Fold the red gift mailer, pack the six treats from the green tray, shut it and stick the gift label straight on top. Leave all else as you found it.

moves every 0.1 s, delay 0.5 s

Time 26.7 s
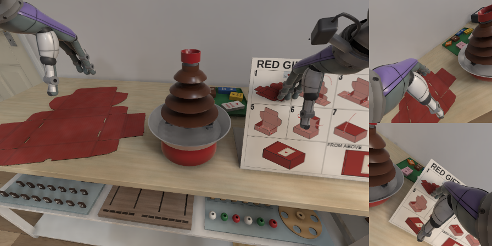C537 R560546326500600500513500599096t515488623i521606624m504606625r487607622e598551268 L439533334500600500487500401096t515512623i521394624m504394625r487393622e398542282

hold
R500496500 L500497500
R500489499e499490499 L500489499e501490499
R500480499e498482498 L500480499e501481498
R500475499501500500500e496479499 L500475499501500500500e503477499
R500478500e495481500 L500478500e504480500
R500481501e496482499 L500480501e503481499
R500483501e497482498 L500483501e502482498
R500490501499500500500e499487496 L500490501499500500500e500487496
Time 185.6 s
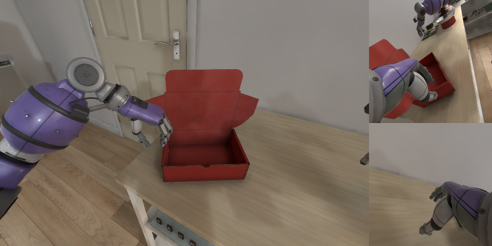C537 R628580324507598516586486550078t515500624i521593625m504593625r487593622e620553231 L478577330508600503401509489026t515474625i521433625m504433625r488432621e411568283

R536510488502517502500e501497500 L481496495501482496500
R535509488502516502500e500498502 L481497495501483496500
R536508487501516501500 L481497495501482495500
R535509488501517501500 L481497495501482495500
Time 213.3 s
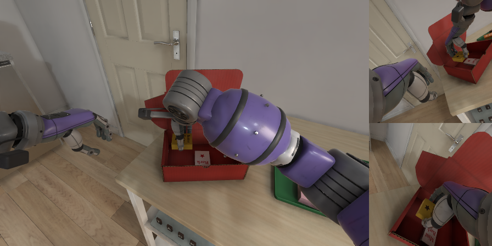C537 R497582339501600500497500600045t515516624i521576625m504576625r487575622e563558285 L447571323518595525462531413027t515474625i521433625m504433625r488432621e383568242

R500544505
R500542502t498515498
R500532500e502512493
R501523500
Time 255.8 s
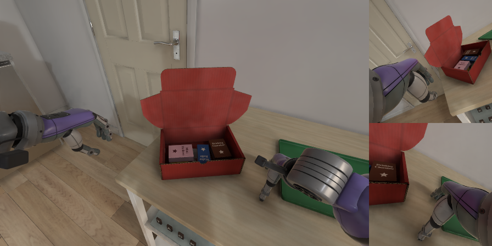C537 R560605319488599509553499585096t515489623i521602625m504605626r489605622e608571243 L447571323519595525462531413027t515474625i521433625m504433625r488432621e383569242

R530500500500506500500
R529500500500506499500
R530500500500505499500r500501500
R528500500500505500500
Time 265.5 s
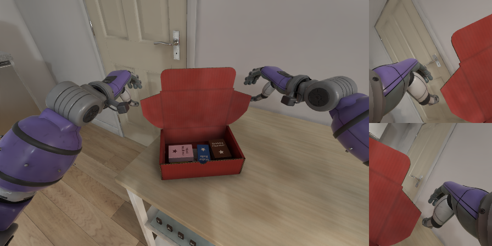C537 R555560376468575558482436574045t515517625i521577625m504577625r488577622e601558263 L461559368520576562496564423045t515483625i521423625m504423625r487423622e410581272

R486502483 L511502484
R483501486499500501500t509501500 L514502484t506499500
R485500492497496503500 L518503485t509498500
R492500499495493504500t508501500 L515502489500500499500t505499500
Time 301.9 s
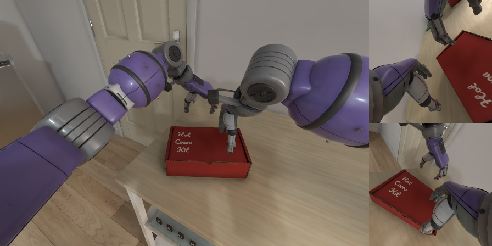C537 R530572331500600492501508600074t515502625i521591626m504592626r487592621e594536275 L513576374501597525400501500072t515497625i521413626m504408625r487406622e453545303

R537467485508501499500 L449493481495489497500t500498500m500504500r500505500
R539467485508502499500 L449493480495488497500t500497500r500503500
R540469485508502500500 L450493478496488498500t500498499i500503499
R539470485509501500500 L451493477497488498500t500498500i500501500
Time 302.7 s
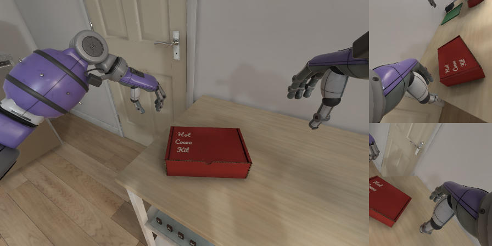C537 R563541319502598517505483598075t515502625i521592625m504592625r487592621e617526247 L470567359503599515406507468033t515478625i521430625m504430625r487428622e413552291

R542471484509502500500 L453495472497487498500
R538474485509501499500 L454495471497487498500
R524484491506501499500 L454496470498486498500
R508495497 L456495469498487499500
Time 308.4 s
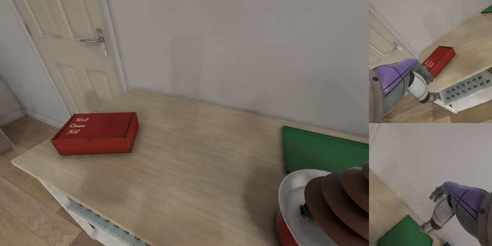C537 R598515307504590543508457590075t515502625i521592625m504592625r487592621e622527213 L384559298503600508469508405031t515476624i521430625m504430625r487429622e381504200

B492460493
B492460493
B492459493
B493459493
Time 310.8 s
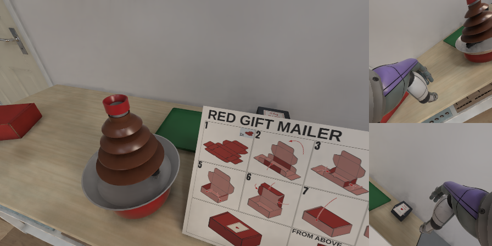C537 R598515307504590543508457590075t515502625i521592625m504592625r487592621e623527213 L384559298503600508469508405031t515476624i521430625m504430625r487429622e381504200

B496478496
B496479497
B496481497
B497483497
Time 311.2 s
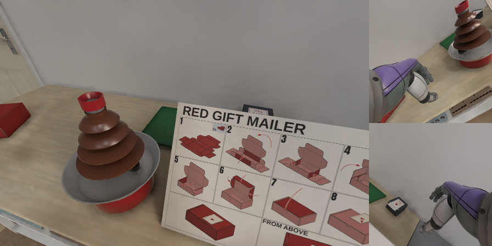C537 R598515307504590543508456590075t515502625i521592625m504592625r487592621e623527213 L384559298503600508469509405031t515476624i521430625m504430625r487429622e382504200

B497484497
B497486498
B498487498
B498489498
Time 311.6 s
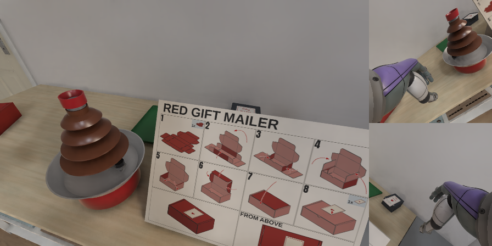C537 R598515307504590543508457590075t515502625i521592625m504592625r487592621e624527212 L384559298503600508469508405031t515476624i521430625m504430625r487429622e383504200

B498491498
B499493499
B499494499
B499495499
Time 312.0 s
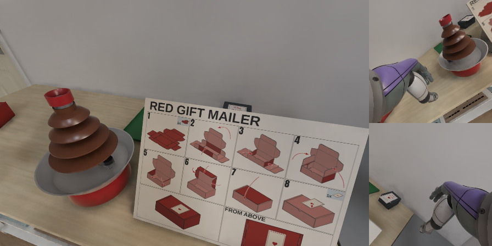C537 R598515307504590543508457590075t515502625i521592625m504592625r487592621e624527212 L384559298503600508469508405031t515476624i521430625m504430625r487429622e382504200

hold
hold
hold
hold
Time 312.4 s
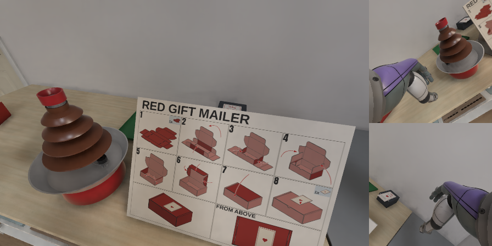C537 R598515307504590543508456590075t515502625i521592625m504592625r487592621e624527212 L384559298503600508469509405031t515476624i521430625m504430625r487429622e382504200

hold
hold
R500505501e500506502 L500505500e498510500
R500513501e500514503 L500513500e497522500
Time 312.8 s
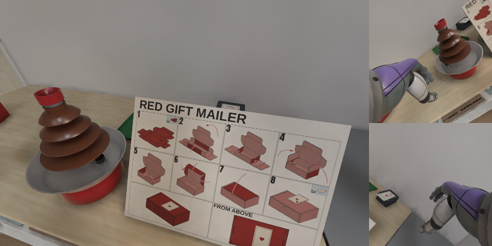C537 R598515307504590543508457590075t515502625i521592625m504592625r487592621e625527212 L384559298503600508469508405031t515476624i521430625m504430625r487429622e383504200

R500522501499500500500e501521503 L500520501e497529500
R500526501e501522498 L500525501499500500500e498529501
R500525501e500521497 L500525500e500527501
R500522500e500521498 L500523500e501525500
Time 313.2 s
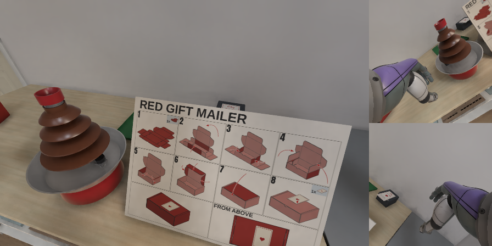C537 R598515307504590543508456590075t515502625i521592625m504592625r487592621e625527212 L384559298503600508469509405031t515476624i521430625m504430625r487429622e383504200

R500523500e500521499 L500523500e501526499
R500522500e500520498 L500522500e502526499
R500518499e500518498 L499519500e502524499
R500514499e500518501 L499515499e503522499
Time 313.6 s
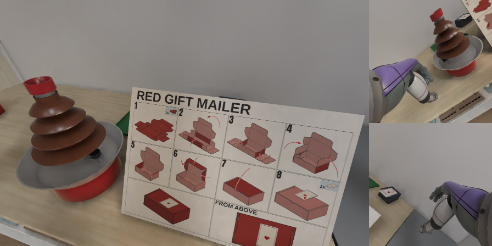C537 R597518306504590543508457590075t515502625i521592625m504592625r487592621e625527210 L384561297503600507469508405031t515476624i521430625m504430625r487429622e381507198

R500508499e501518506 L500508499501500500500e503519498
R500503499500500500500e501510505 Le502511498
hold
R500499500
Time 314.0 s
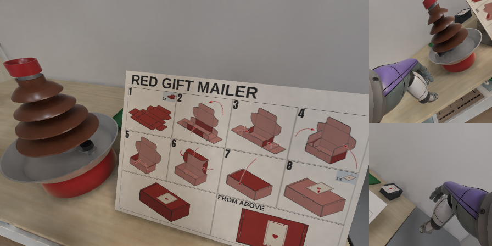C537 R597518303504590543508457590075t515502625i521592625m504592625r487592621e624527207 L383561294503600507469508405031t515476624i521430625m504430625r487429622e381510196

hold
hold
R506498519504501499500t500504499i500493500m500494500r500494500
R511495538508502499500t500510499i500487500m500489500r500488500
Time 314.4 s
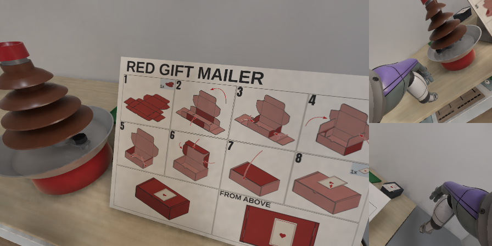C537 R597514301504590543508457590075t515502625i521592625m504592625r487592621e624527207 L383558292503600508469509405031t515476624i521430625m504430625r487429622e382511193

R512496546509502499500t500511500i500486500m500488500r500488500
R512496547510502498500t500513500i500487500m500488500r500488500
R511497547511501498500t500511500i500488500m500488500r500488500
R509498546511501498500t500510500i500489500m500488500r500488500
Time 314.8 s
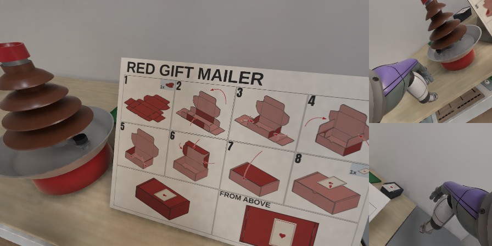C537 R597514302505590544508456589074t515502625i521592625m504592625r487592621e624527207 L383558292503600508469509405031t515476624i521430625m504430625r487429622e382511193

R506501547511500499500t500509500i500496500m500495500r500495500e494511528
R504503548512499499500t500507500i500497500m500495500r500496500e493511526
R501506548513498499500t500501500i500498500m500499500
R497510547512496499500t500499500i500499500m500498500
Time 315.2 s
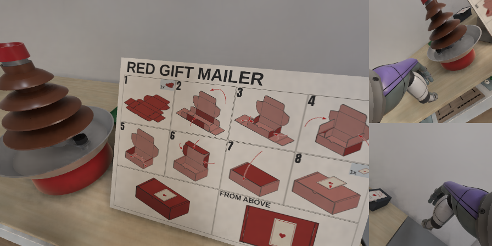C537 R602512320507584554509446583049t515514624i521577625m504579625r487579622e624531221 L383558292503600508469509405031t515476624i521430625m504430625r487429622e382511193

R491516544512494499500t500501500
R485520540512492500500t500507498i500497499m500498499
R478526533511490500500t500501500i499500500m499500500
R473530525509489500500t500504500i500497500m500498500
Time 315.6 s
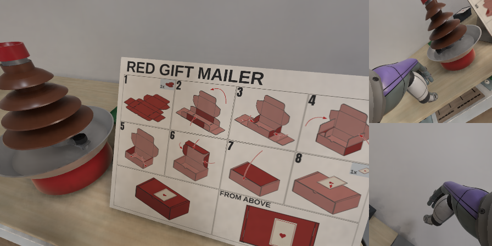C537 R605512343508573568508432572026t515526624i521567625m504567625r487568622e621536233 L383558292503600508469509405031t515476624i521430625m504430625r487429622e382511193

R469534517507487500500t501508498i500496499m500497499
R467534509506486501500t500499500i500501500m501500500
R467533502505487501500m500501501
R465534499503487501500m500502501
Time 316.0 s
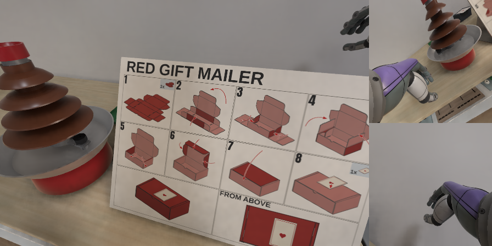C537 R600518361500561579501421561021t515529623i521565625m504566625r487566622e616544244 L383558292503600508469509405031t515476624i521430625m504430625r487429622e382511193

R465533496502487500500t500498501
R466531493501487500500
R466532490500487500500
R466531488500487501500
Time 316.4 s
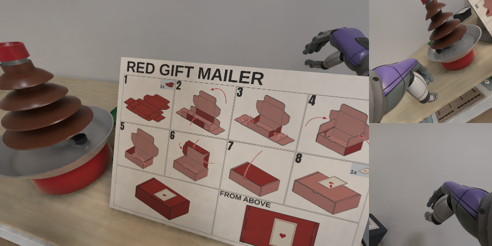C537 R587530368486553584492415552015t516533623i521562624m504564624r487566622e613552247 L383558292503600508469509405031t515476624i521430625m504430625r487429622e382511193

R465531487500487501500
R468528487500488500500
R480517491499493500500
R493506497499497500500
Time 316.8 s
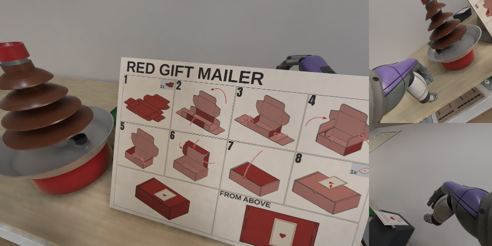C537 R570546366468550581481413546023t515528624i521566625m504566625r487566622e613552247 L383558292503600508469509405031t515476624i521430625m504430625r487429622e382511193

hold
hold
hold
hold
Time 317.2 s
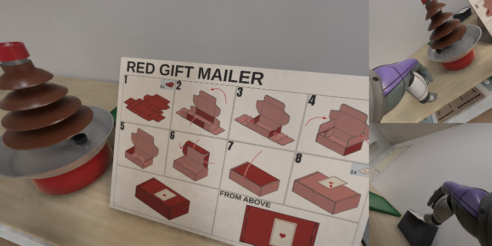C537 R555559360454549574474413542023t515528624i521566625m504566625r487566622e614550248 L383558292503600508469509405031t515476624i521430625m504430625r487429622e382511193

hold
R500499500
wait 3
R494514508
R488526516
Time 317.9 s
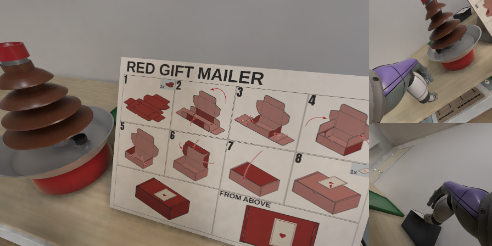C537 R555559360453550573473413542023t515528624i521566625m504566625r487566622e613549248 L383558292503600508469509405031t515476624i521430625m504430625r487429622e382511193

R488521517
R491508514
R492501512
R492500513
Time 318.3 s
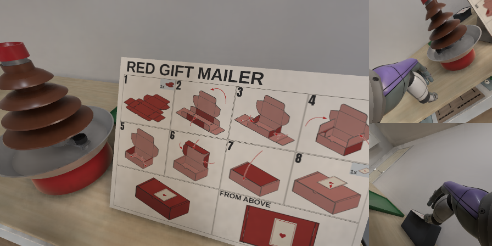C537 R555559360453550573473413542023t515528624i521566625m504566625r487566622e613549248 L383558292503600508469509405031t515476624i521430625m504430625r487429622e382511193

R492501513
R492500512
R495500507
hold
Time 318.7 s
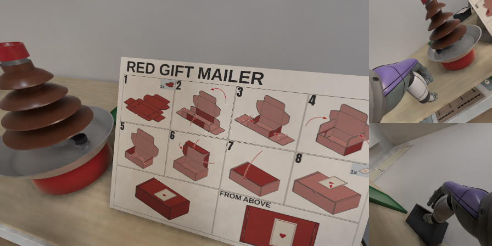C537 R550567366453550573473413542023t515528624i521566625m504566625r487566622e608553255 L383558292503600508469509405031t515476624i521430625m504430625r487429622e382511193

hold
R500500500
Rt500503500i500499500m500497500r500497500
Rt500505500i500497500m500495500r500495500
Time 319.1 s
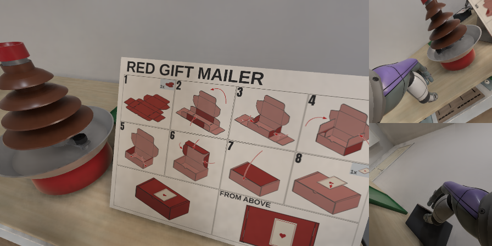C537 R546567372453550573473413542023t515528624i521566625m504566625r487566622e604554260 L383558292503600508469509405031t515476624i521430625m504430625r487429622e382511193

Rt500505500m500495500r500495500
Rt500504500i500496500m500495500r500495500
Rt500504500i500496500m500495500r500495500
Rt500504500m500495500r500495500
Rt500504500i500496500m500495500r500495500
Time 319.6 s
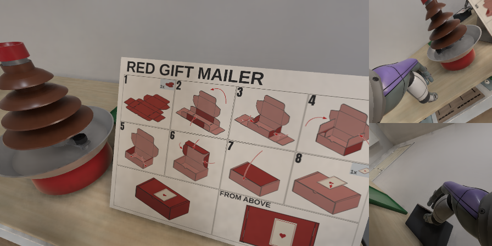C537 R546567372453550573473413542020t515529624i521565625m504564625r487565622e604554260 L383558292503600508469509405031t515476625i521430625m504430625r487429622e382511193

Rt500504500i500496500m500494500r500495500
Rt500504500i500496500m500500499r500495500
Rt500505500i500496500r501499500
Rt500505500i500496500
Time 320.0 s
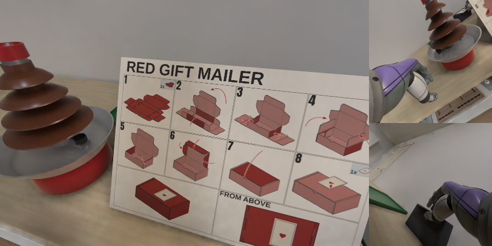C537 R546567372453550573473413542009t515535624i521561625m504558626r487558622e603554260 L383558292503600508469509405031t515476624i521430625m504430625r487429622e382511193

Rt500504498i500499499m500496499r501498499
Rt500507497i500497498m500495499r500496498
Rt501510495i500494497m500494498
Rt501509497m500495499
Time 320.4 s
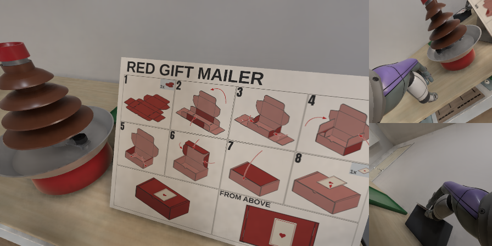C537 R546567372453550573473413542003t515538625i521557625m504556626r487554622e604554261 L383558292503600508469509405031t515476624i521430625m504430625r487429622e382511193

hold
hold
R500498500
R499493499m501496498
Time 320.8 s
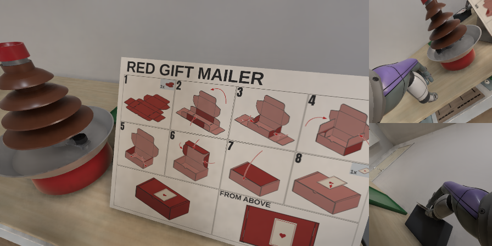C537 R546567372453550573473413542000t515541624i521556625m504555625r487554622e604554260 L383558292503600508469509405031t515476624i521430625m504430625r487429622e382511193

R499489498
R499486497
R501484496
R501481495
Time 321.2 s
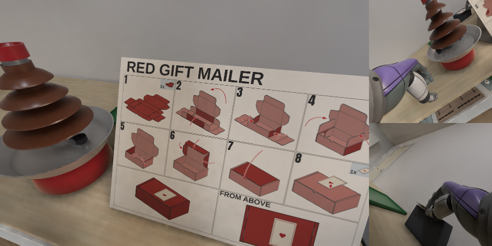C537 R546566372453549573473413542000t515542624i521555625m504555626r487553621e604554261 L383558292503600508469509405031t515476624i521430625m504430625r487429622e382511193

R501480494
R503479493
R509477493
R515476494
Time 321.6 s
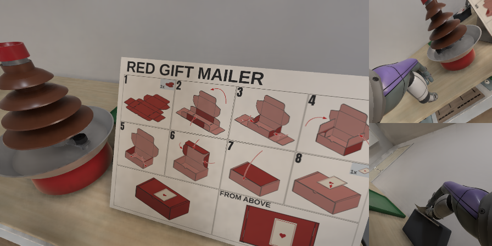C537 R546562371453550573473413542000t515543623i521554624m505553625r487551621e605552260 L383558292503600508469509405031t515476624i521430625m504430625r487429622e382511193

R519474495
R518476495
R511485496
hold
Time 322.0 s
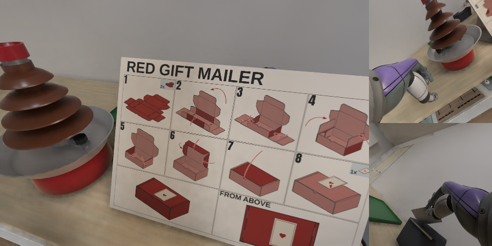C537 R547553368453550573473413542000t515543623i521554624m505553625r487551621e607549258 L383558292503600508469509405031t515476624i521430625m504430625r487429622e382511193

hold
hold
hold
R521495500501505499500
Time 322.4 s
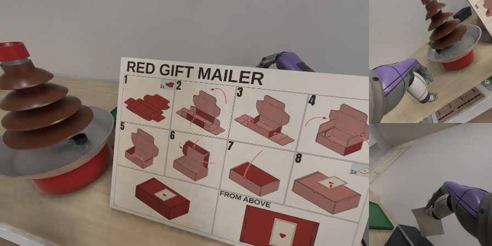C537 R554542366453550573474413542000t515543623i521554624m505553625r487551621e612539254 L383558292503600508469509405031t515476624i521430625m504430625r487429622e382511193

R542490500501509498500
R550486497501510498500
R549484496501510498500
R547481493501510499500i499495498m500496498
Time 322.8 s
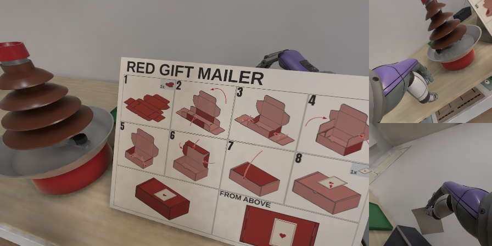C537 R555542366453550573473413542000t515543623i521554624m505553625r487551621e612537254 L383558292503600508469509405031t515476624i521430625m504430625r487429622e382511193

R546479490501510499500
R542475486502510499500
R537472482502510499500
R530468477502509500500
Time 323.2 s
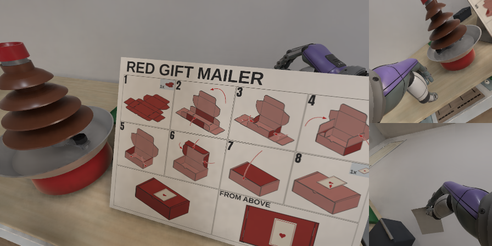C537 R572538366464550579477413544000t515543623i521554624m505553625r487551621e615535248 L383558292503600508469509405031t515476624i521430625m504430625r487429622e382511193

R523465473502507501500
R514462469502506501500
R505462466502504501500
R497463464503502501500
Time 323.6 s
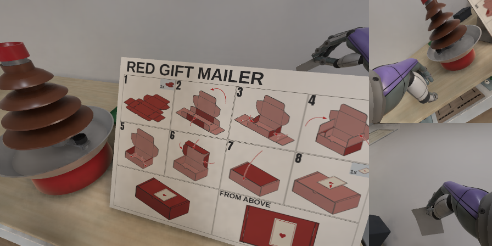C537 R589529362475549584481413545000t515543623i520554624m504553625r487551621e620532239 L383558292503600508469509405031t515476624i521430625m504430625r487429622e382511193

R491465464503501502500
R485467465502501502500
R481467466502500502500
R478467465502499502500
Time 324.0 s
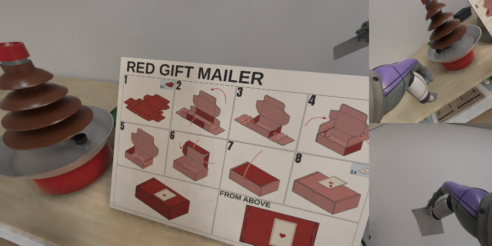C537 R600512349486546588488411544000t515543623i520554624m504553625r487551621e623528226 L383558292503600508469509405031t515476624i521430625m504430625r487429622e382511193

R478470466502498502500
R475470466502497503500
R473470467502497503500
R472472468502497502500
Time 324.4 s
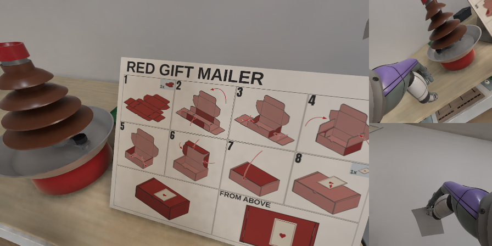C537 R597498335486542590491409541000t515543623i520554624m504553625r487551621e624527215 L383558292503600508469509405031t515476624i521430625m504430625r487429622e382511193

R473474469501497502500
R483484481
hold
hold
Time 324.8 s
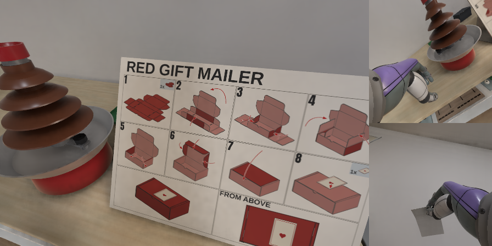C537 R586483318482538591494408538000t515543623i520554624m504553625r487551621e624527209 L383558292503600508469509405031t515476624i521430625m504430625r487429622e382511193

hold
hold
B500501500
R500500500 B500502500
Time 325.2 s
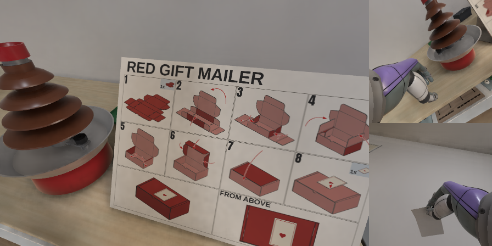C537 R577474308479537591494407537000t515543623i520554624m504553625r487551621e624526208 L383558292503600508469509405031t515476624i521430625m504430625r487429622e382511193

B500504500
B501505501
B501507501
B501508501
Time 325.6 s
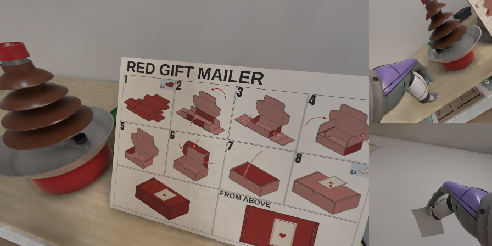C537 R577474308479537590494407536000t515543623i520554624m504553625r487551621e624526208 L383558292503600508469509405031t515476624i521430625m504430625r487429622e382511193

B500510501
B500511501
B501513501
B502514502
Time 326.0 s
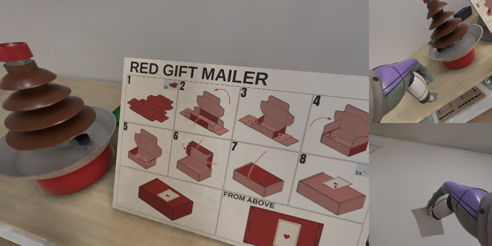C537 R577474308479537590494407536000t515543623i520554624m504553625r487551621e625526208 L383558292503600508469509405031t515476624i521430625m504430625r487429622e382511193

B501515502
B501517502
B501519502
B502520502
